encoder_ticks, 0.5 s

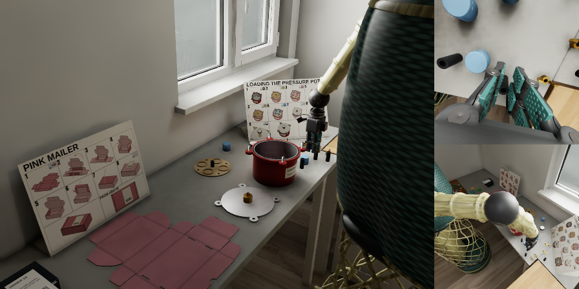R joints 109 35 13 94 -63 -26 11, 703 -423 58, 0 1 -100, 33 -94 -1, 17. Torso joints 837. Base. Camera -343 756 810, 76 -49 -44, -54 -84 0
3289,2448,2199,3120,1337,1747,2169,17,837,0,0,2048

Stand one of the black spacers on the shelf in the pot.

3421,2478,2186,3192,1346,1671,2161,11,839,0,0,2048
